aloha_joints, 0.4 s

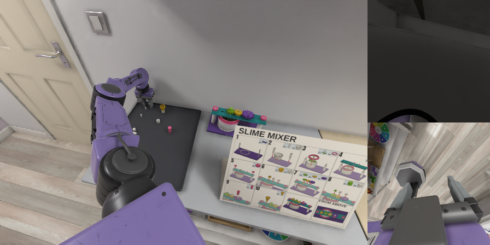R joints 170 -19 -34 129 44 -65 -31, 347 -376 240, 0 0 -100, 0 -100 0, 94. L joints 65 89 85 42 -47 -72 15, 308 820 19, 11 11 -99, 71 -70 0, 31. Torso joints 691. Base. Head 58 46. Camera 93 68 647, 37 59 -72, 85 -53 0
[1.141, 1.547, 1.486, 0.741, -0.817, -1.260, 0.265, 0.33, 2.961, -0.333, -0.595, 2.259, 0.771, -1.135, -0.537, 1.00, 0.691, 0.000, 0.000, 0.000, 1.013, 0.808]

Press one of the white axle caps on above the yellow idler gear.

[1.143, 1.547, 1.486, 0.740, -0.819, -1.263, 0.267, 0.00, 2.960, -0.333, -0.595, 2.259, 0.771, -1.135, -0.537, 1.00, 0.691, 0.000, 0.000, 0.000, 1.011, 0.808]
